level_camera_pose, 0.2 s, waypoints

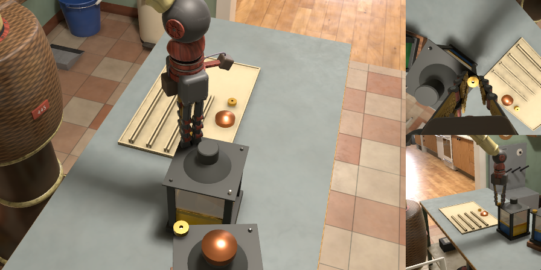R -19 685 663, 0 100 0, -43 0 90, 23. Base. Camera 881, 2 72 69, 100 -2 0
R495671416500600500457500590023 B500500500

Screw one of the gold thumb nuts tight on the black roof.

R495672416501600500475501597000 B501500500
